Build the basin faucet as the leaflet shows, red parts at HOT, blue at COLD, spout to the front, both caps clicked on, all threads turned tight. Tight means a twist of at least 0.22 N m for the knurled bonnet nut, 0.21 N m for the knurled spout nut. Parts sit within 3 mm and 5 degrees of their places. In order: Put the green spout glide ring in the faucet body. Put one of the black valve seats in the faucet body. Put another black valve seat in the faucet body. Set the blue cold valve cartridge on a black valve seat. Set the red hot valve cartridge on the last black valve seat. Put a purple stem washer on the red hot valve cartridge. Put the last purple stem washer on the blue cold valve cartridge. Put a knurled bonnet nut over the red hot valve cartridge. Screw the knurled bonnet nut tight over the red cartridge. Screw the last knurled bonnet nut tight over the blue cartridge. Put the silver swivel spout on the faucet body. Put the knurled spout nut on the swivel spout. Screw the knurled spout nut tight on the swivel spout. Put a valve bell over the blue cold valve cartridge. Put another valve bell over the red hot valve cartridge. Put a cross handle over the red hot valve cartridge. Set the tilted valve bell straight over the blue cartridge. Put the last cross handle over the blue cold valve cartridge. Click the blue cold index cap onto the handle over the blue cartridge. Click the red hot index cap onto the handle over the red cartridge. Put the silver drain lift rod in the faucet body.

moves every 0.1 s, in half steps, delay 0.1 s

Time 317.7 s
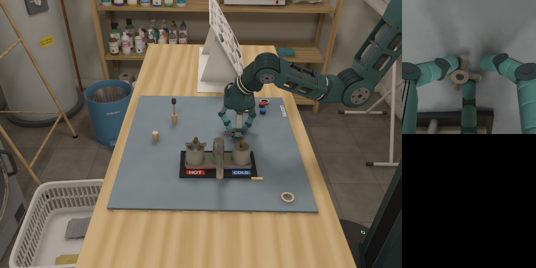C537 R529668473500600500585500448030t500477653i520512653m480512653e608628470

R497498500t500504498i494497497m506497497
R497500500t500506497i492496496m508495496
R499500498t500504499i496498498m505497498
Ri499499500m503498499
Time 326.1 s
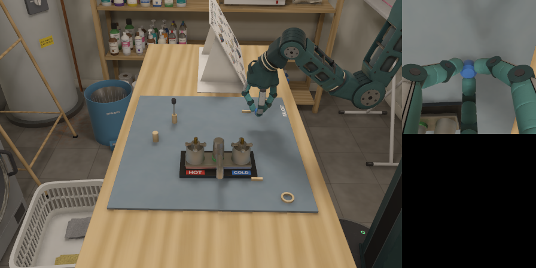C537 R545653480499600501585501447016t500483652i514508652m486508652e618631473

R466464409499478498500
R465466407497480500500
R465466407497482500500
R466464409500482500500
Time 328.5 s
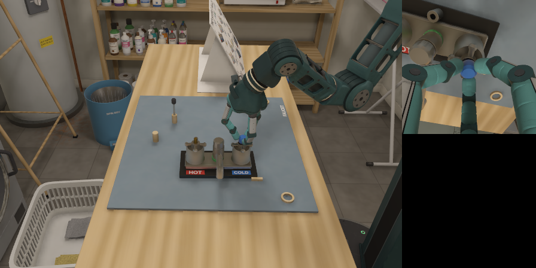C537 R530646436499600500597501475016t500483652i514508652m486508652e599622456

Rm512492493
Rm511492494
Rm511492494
Rt500513493i485491491m516489490
Rt500524485i471483478m530481477
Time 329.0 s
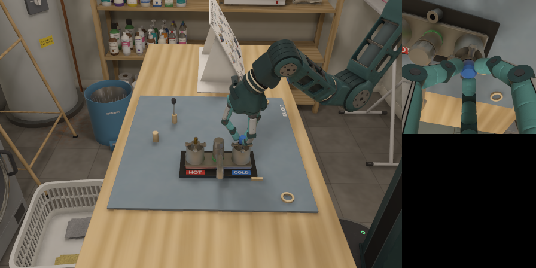C537 R530647436499600500597501475016t500483652i514508652m486508652e599622456

Rt500536474i459476460m541475458
Rt500536472i458476457m542475455
R500500500500502500500t500536473i459476459m542475456
R500510500m542475455
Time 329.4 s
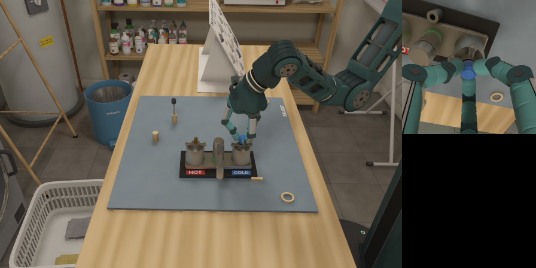C537 R530647436499600499597501475013t500485651i512507651m487508651e599622456

R500522500m542475455
R502528499500498500500m542475456
R500532500i460477460m541475458
R500534500i460477459
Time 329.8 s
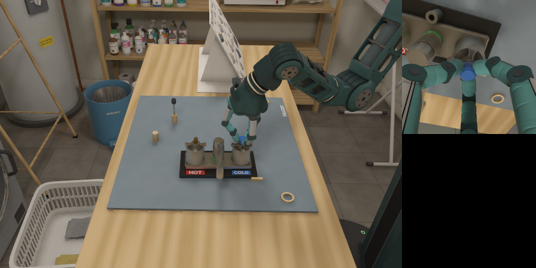C537 R530648436497600499597503475012t500484651i512507650m488507650e600623456

R499536498
R499538498
hold
R499540498
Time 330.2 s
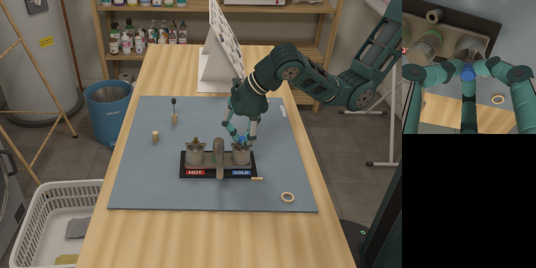C537 R530648436496600499597503475012t500484651i512507650m488507650e600623456

R499542498
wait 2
R497524500t500531479i464479468m537479467
R497508500t500527484i469482476m532482475
R497498500t500521489i475486483m526485482
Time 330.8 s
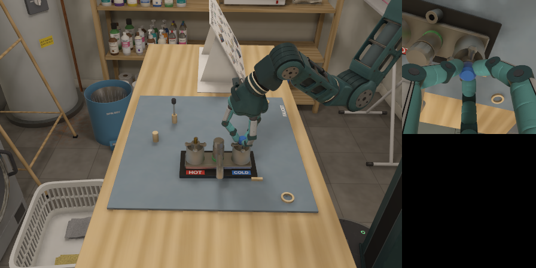C537 R530648436497600499597502475012t500484651i512507650m488507650e600623456

R500494500t500517492i479488487m522488487
R500494500t500515492i481489488m519489488
Rt500514493i483490489m518490489
Rt500513494i484491490m517490490
R499496498i485492491m516491491
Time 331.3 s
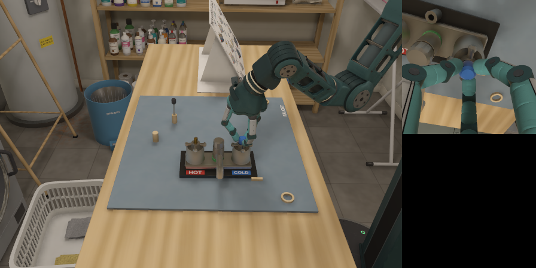C537 R530648436499600499597501475014t500483652i512507651m487507651e600623456

Rt500509496i489494494m512493494
Rt500503499i496498498m504498498
Rt500499500i500500499m500500499
Ri501500500m499500500
Rt500498499i501500499m499501499
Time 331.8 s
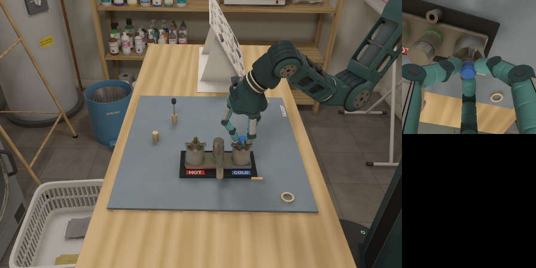C537 R530647436499600499597501475018t500481652i514508652m486508652e599622456

Rt500498499i501500499
Rm499501499
R501500502t500499500m499501500
Rt500501500
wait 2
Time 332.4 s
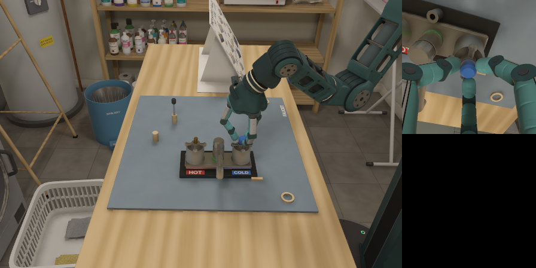C537 R530647436499600499597501475021t500480651i516509651m484509651e599622456

R500476500i502501501m498501501
R502456509500502500500t500497501i504502501m496502501
R513466541500508500500t500496501i504503501m496502501
R523490575502514499500
